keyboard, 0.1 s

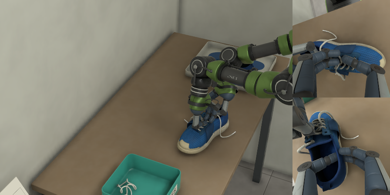R 226 1160 1479, -57 75 -34, -50 1 87, 0, tips 0 -11 128, 12 3 128, -12 10 132. L 213 1132 1390, 31 94 12, -63 30 -72, 3, tips 0 10 126, 12 -11 128, -12 -11 128. Base. Camera 1213, -1 59 81, 100 1 0

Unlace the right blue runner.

R> x1 L> x2
